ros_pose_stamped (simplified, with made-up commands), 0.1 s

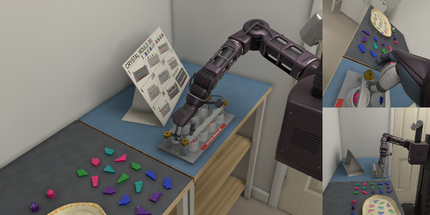R 404 116 98, 0 -1 -100, 23 97 -1, 37, tips 12 15 104, 20 64 105, 5 64 105, -8 34 55, -18 33 50. Base. Camera -94 720 759, 58 -58 -57, -73 -68 -6
pose: {position: {x: 0.4043, y: 0.1155, z: 0.0975}, orientation: {x: 0.117, y: 0.993, z: -0.005, w: 0.000}}
gripper: {position: 0.0366}
thumb: {thumb_x: 0.0120, thumb_y: 0.0147, thumb_z: 0.1040}
index: {index_x: 0.0202, index_y: 0.0637, index_z: 0.1051}
middle: {middle_x: 0.0049, middle_y: 0.0639, middle_z: 0.1053}
ring: {ring_x: -0.0082, ring_y: 0.0336, ring_z: 0.0552}
little: {little_x: -0.0183, little_y: 0.0328, little_z: 0.0497}
base: {forward: 0.0000, left: 0.0000, turn_left: 0.000}

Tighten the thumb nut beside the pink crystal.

pose: {position: {x: 0.4047, y: 0.1169, z: 0.0924}, orientation: {x: 0.114, y: 0.993, z: -0.002, w: 0.003}}
gripper: {position: 0.0368}
thumb: {thumb_x: 0.0122, thumb_y: 0.0140, thumb_z: 0.1041}
index: {index_x: 0.0202, index_y: 0.0635, index_z: 0.1051}
middle: {middle_x: 0.0049, middle_y: 0.0646, middle_z: 0.1053}
ring: {ring_x: -0.0082, ring_y: 0.0335, ring_z: 0.0552}
little: {little_x: -0.0183, little_y: 0.0331, little_z: 0.0492}
base: {forward: 0.0001, left: -0.0001, turn_left: 0.000}
